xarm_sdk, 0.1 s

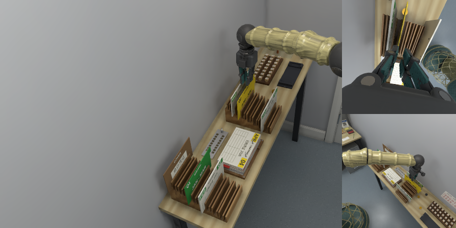R 848 -385 245, 0 6 -100, -100 8 0, 15. Base. Camera 367 791 1317, 46 -55 -70, -85 -49 -17
arm.set_servo_cartesian([848.4, -385.4, 244.6, 179.9, 3.4, -94.6])
arm.set_gripper_position(114)
base.move(0.0, 0.0, 0.0)

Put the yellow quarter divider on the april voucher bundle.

arm.set_servo_cartesian([854.1, -391.2, 229.4, 180.1, 0.5, -90.9])
base.move(0.1, 0.0, 0.0)
